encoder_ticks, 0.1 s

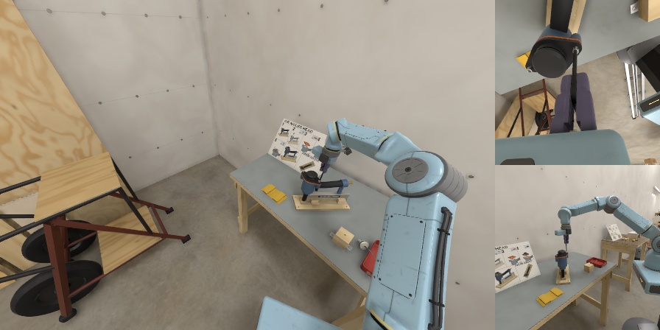R joints 13 49 42 67 -58 90 -138, 677 83 1093, -1 0 -100, -65 -76 1, 4. Torso joints 584. Camera 21 214 1583, 73 27 -63, 34 -94 0
2191,2606,2525,2812,1390,3067,474,4,584

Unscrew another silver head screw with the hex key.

2168,2594,2481,2808,1424,3058,706,0,584
